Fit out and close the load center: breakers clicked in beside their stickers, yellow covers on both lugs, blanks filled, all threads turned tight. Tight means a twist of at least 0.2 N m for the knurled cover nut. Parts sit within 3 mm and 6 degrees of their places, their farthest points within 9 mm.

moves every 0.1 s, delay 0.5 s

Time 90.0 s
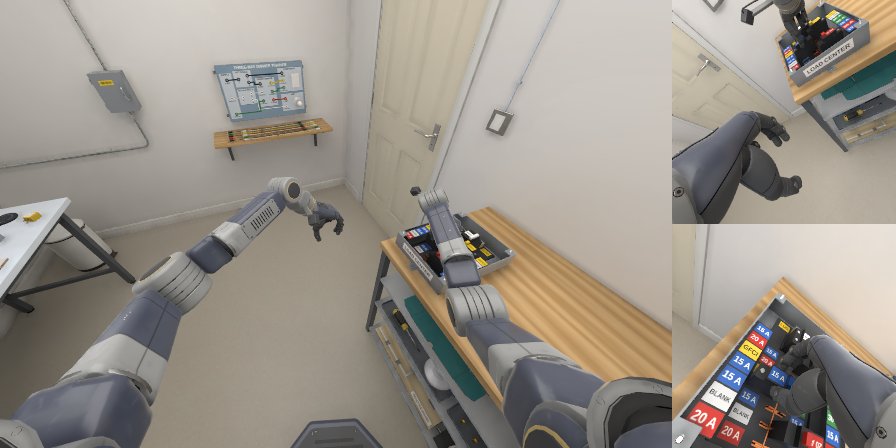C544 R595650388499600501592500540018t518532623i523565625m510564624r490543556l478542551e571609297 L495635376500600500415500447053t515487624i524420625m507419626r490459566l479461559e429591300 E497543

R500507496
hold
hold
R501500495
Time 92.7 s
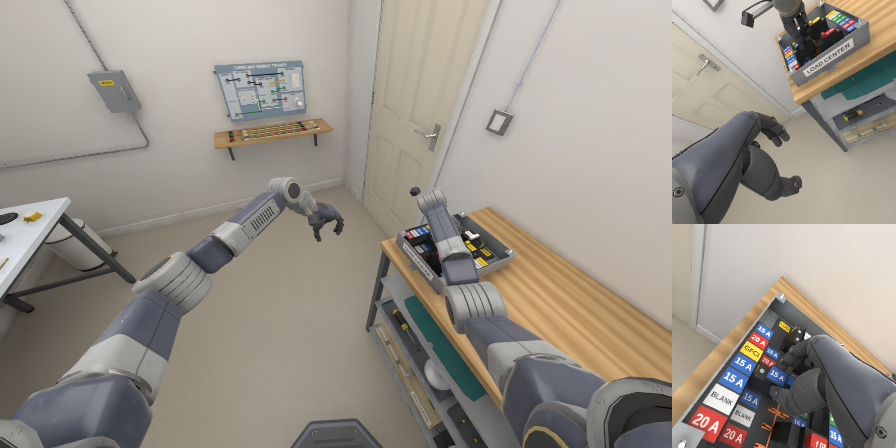C544 R595650388500600501593500538018t518531624i523565625m510564623r490543556l478542551e571608298 L495636376500600500415500447053t515487624i524420625m507419626r490459566l479461559e430591300 E497543

R497500498
R495502497500499500500
R496503497
R498504497
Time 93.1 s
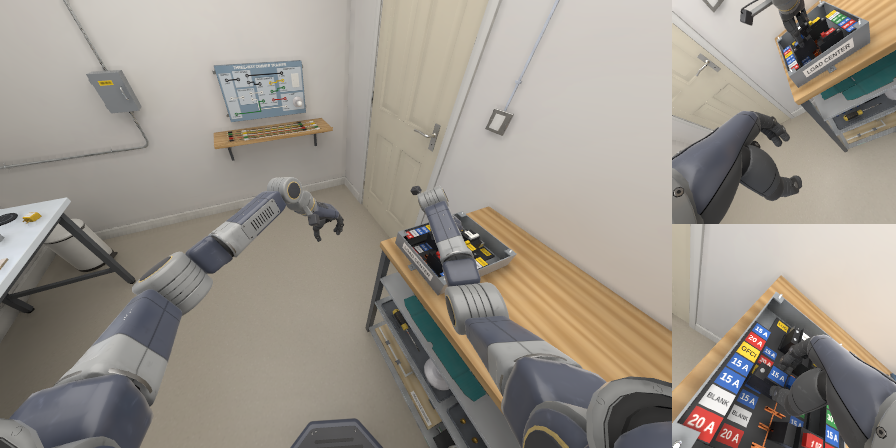C544 R595650388500600501593500538018t518531624i523565625m510564624r490543556l478542551e571608298 L495635376500600500415500447053t515487624i524420625m507419626r490459566l479461559e429591300 E497543

R499507497t505543475
R499508497499500500500
R500508497
hold
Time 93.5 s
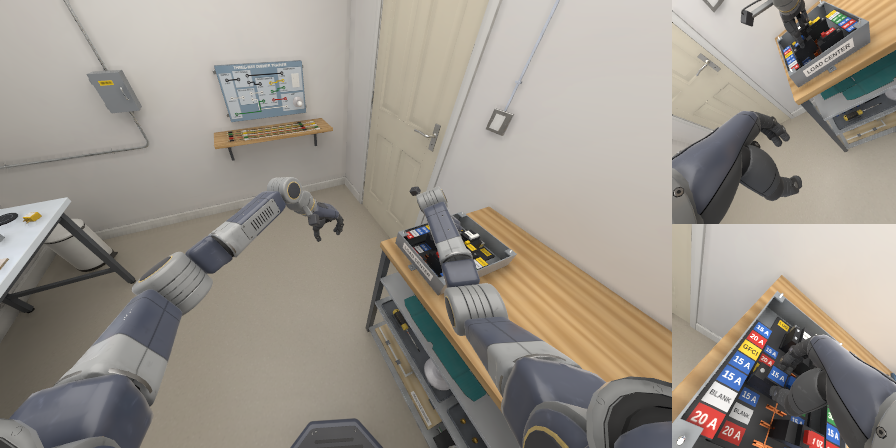C544 R594650387500600501592500539018t518531624i523565625m510564624r490543556l478542551e570609297 L495635376500600500415500447053t515487624i524420625m507419626r490459566l479461559e429591300 E497543

hold
R500506495
hold
hold
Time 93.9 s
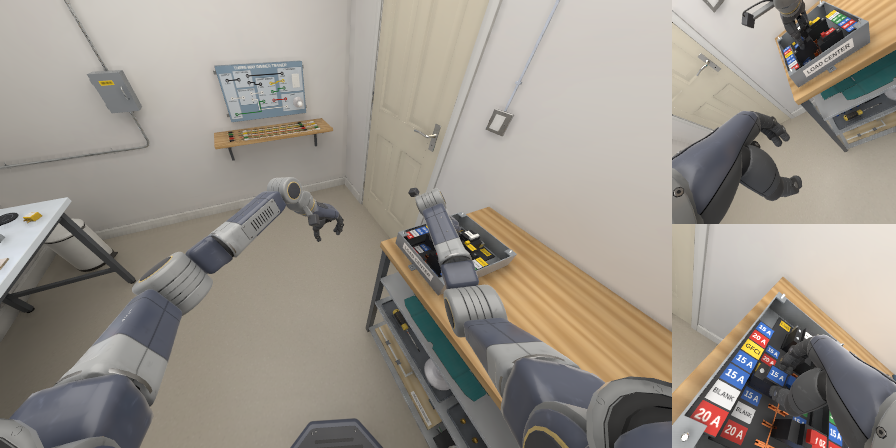C544 R594651388501600502592499539018t519531623i523565625m510564623r490543556l478542551e570609298 L495635376500600500415500447053t515487624i524420625m507419626r490459566l479461559e430591300 E497543

R500500495
R501494495
R501494496503499503500
R501494498508498504500e508510489
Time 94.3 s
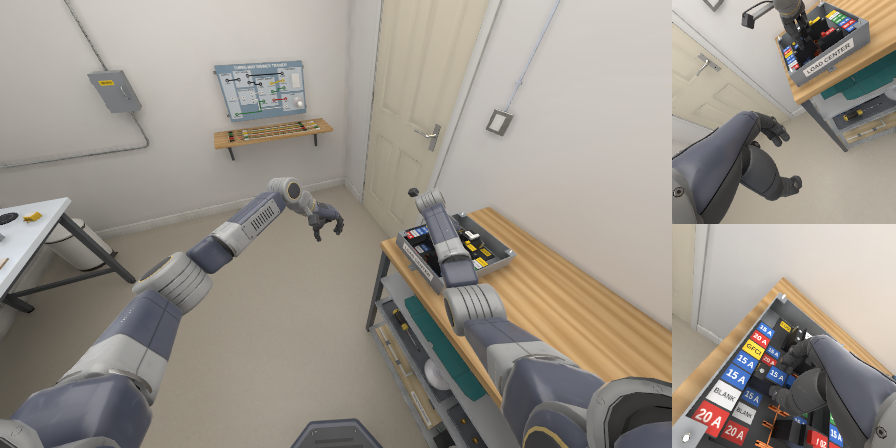C544 R594651388501600501592499539018t519531623i523565625m510564623r490543556l478542551e570609297 L495636376500600500415500447053t515487624i524420625m507419626r490459566l479461559e430591300 E497543

R502496497509498504500
R502496497509498504500
R501497497509498504500
R501497498508498504500
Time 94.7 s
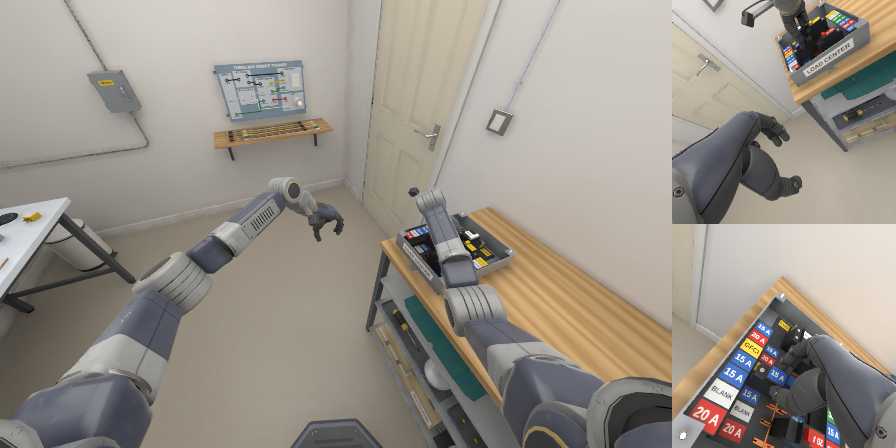C544 R594650387500600501592500539018t519531623i523565625m510564624r490543556l478542551e571610296 L495636376500600500415500447053t515487624i524420625m507419626r490459566l479461559e429591300 E497543

hold
hold
hold
R499498499497498498500
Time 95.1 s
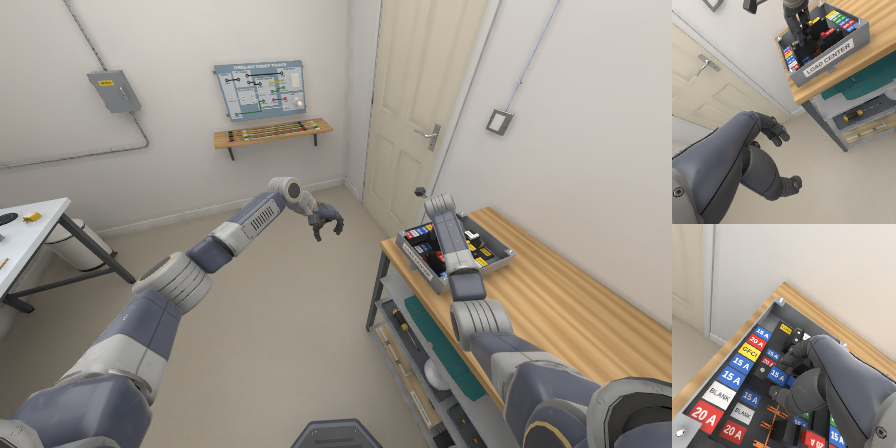C544 R595649387493599514591500542018t519531623i523565625m510564624r490543556l478542551e573616290 L495635376500600500415500447053t515487624i524420625m507419626r490459566l479461559e429591300 E497543

R499498500494497496500
R499499500495498497500
R499500499
R499502499
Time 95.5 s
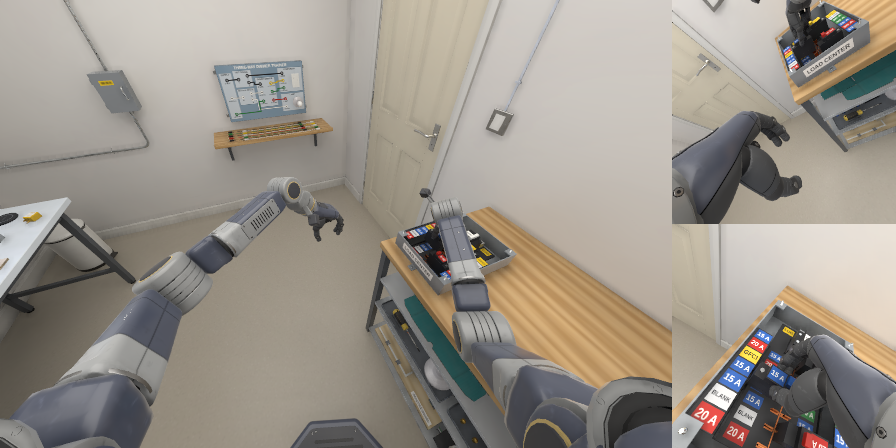C544 R595648387490598519590501544018t519531623i523565625m510564624r490543556l478542551e574617288 L495635376500600500415500447053t515487624i524420625m507419626r490459566l479461559e429591300 E497543

R499504498
R499505498
R499504499
R499503499
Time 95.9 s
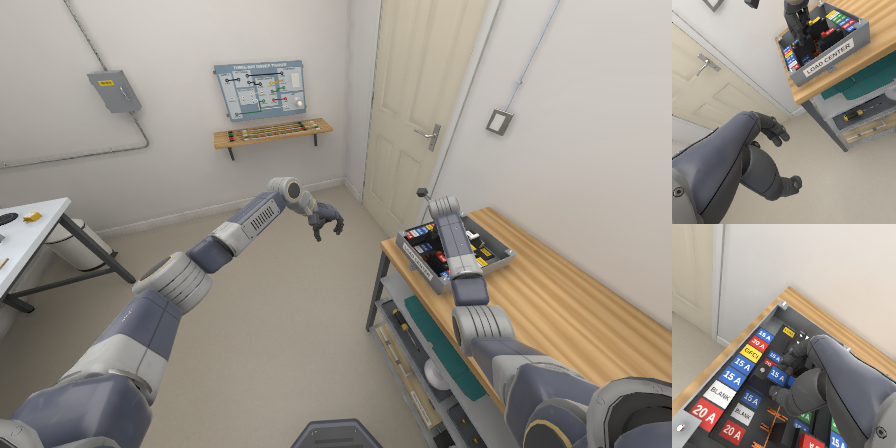C544 R595648387493599513589500546018t519531623i523565625m510564624r490543556l478542551e574615290 L495635376500600500415500447053t515487624i524420625m507419626r490459566l479461559e429591300 E497543

R500503498
hold
hold
R500499498
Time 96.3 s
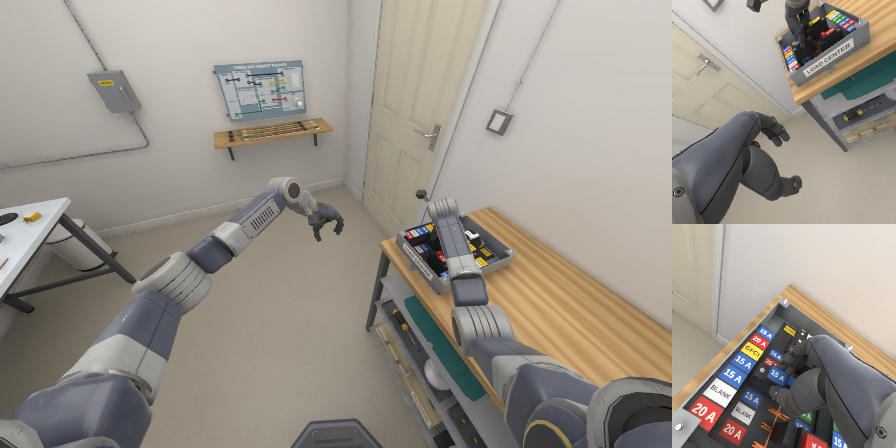C544 R595650388493599513589500546018t519531623i523565625m510564623r490543556l478542551e573615290 L495635376500600500415500447053t515487624i524420625m507419626r490459566l479461559e429591300 E497543

R501496498
hold
R501498499
R500501499
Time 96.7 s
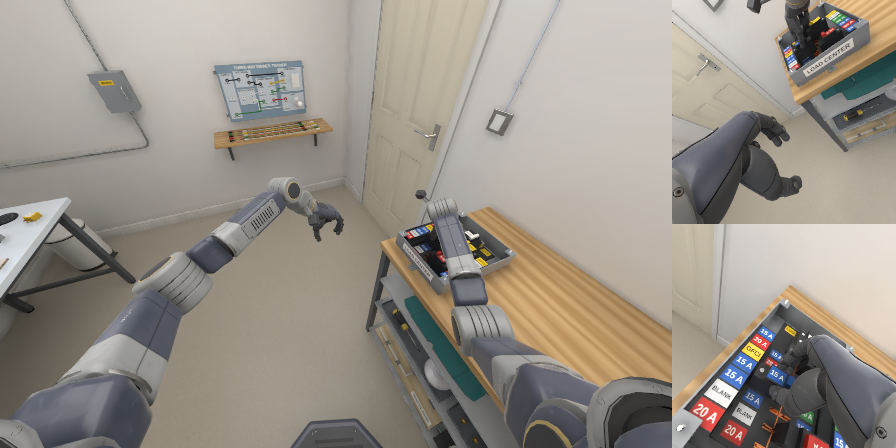C544 R595650388493599513589500546018t519531623i523565625m510564623r490543556l478542551e574615290 L495636376500600500415500447053t515487624i524420625m507419626r490459566l479461559e430591300 E497543

R499503498
R499504498
R499504499
R499504499
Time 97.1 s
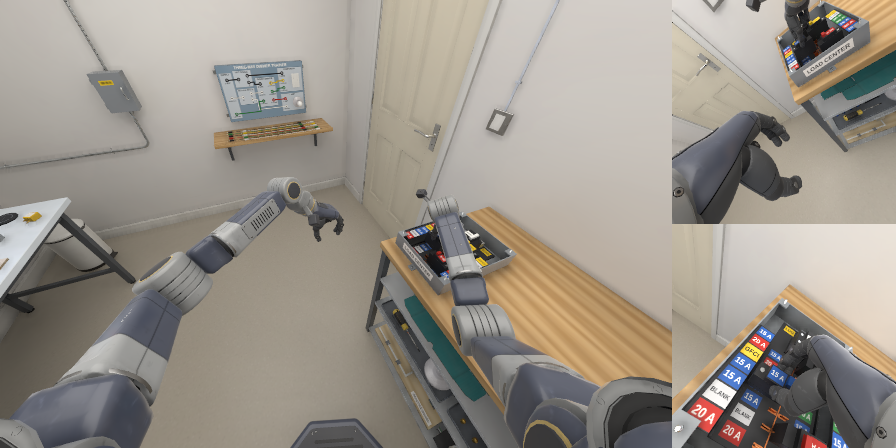C544 R595650387493599513589500546018t519531624i523565625m510564624r490543556l478542551e574615290 L495636376500600500415500447053t515487624i524420625m507419626r490459566l479461559e429591300 E497543

R499503499
hold
hold
hold
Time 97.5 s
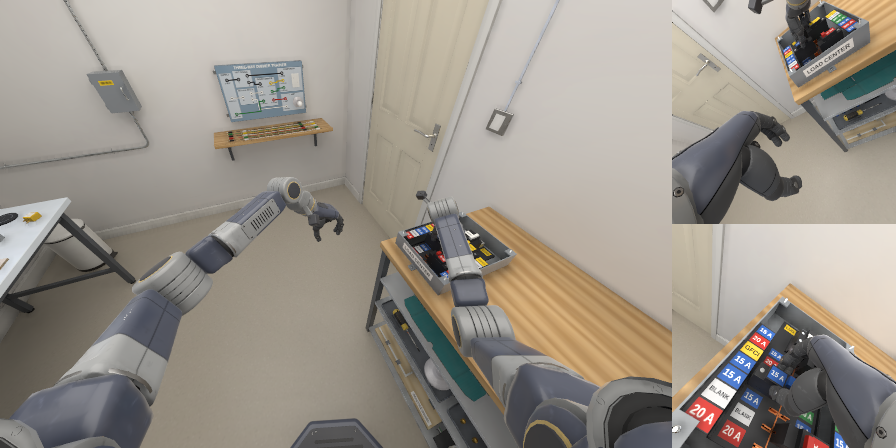C544 R595652387493599513589500546018t519531623i523565625m510564624r490543556l478542551e573616290 L495635376500600500415500447053t515487624i524420625m507419626r490459566l479461559e429591300 E497543

R499504499
R499508499
R499511498t503543476i498478492
R500514498
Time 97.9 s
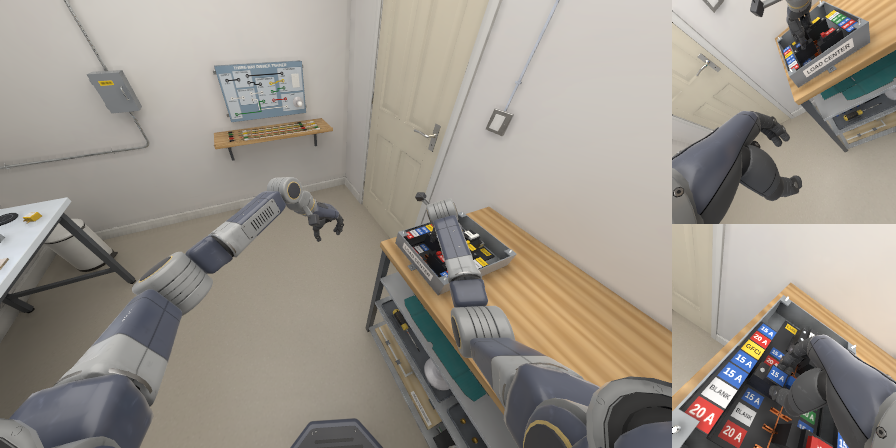C544 R595652388493599513589500546018t519531624i523565625m510564623r490543556l478542551e573616290 L495635376500600500415500447053t515487624i524420625m507419626r490459566l479461559e429591300 E497543

R500514498
R499512499t503544475i496478491m495480491
R499507500
R499501499
R500500499
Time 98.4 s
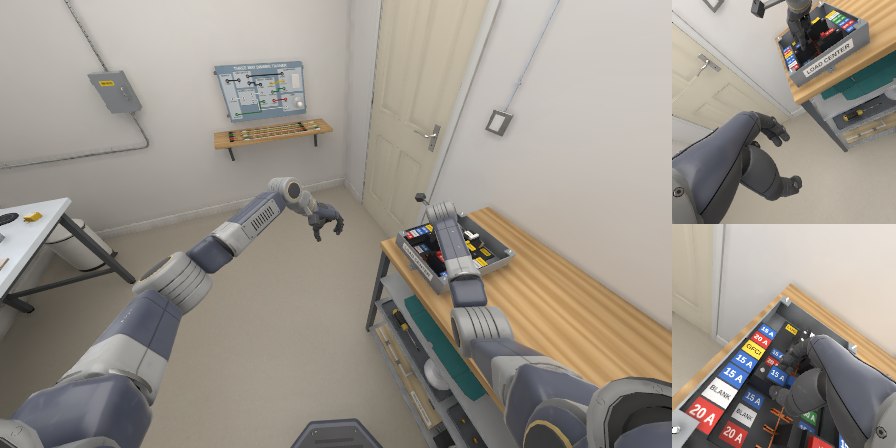C544 R596653389494599514589499546018t519531624i524565625m510563623r490543556l478542551e574616291 L495635377500600500415500447053t515487624i524420625m507419626r490459566l479461559e430591301 E497543

hold
hold
hold
Rt502534484i497482494m498484494
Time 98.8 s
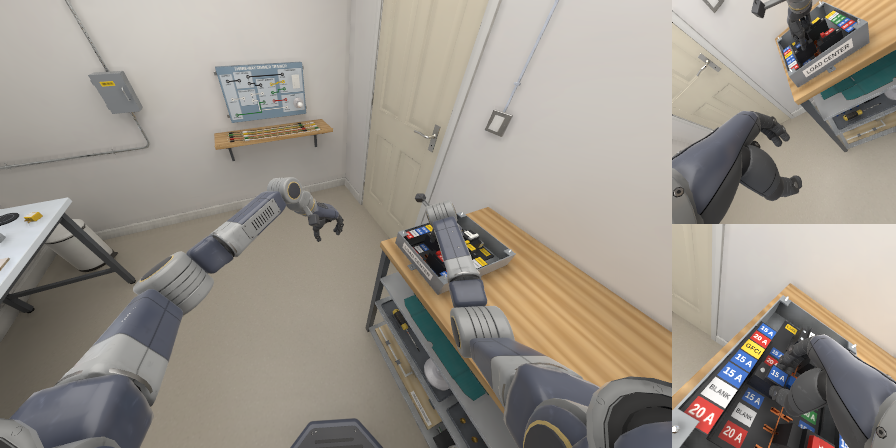C544 R595653389494599514589499546018t518531623i524565625m508564623r490543556l478542551e573616291 L495636377500600500415500447053t515487624i524420625m507419626r490459566l479461559e430591301 E497543

Rt500513496i499494498m499494498
Rt500499500i500501500m500501500
Rt500498500i501502500m501502500
Rt500497500i501503500m501503500
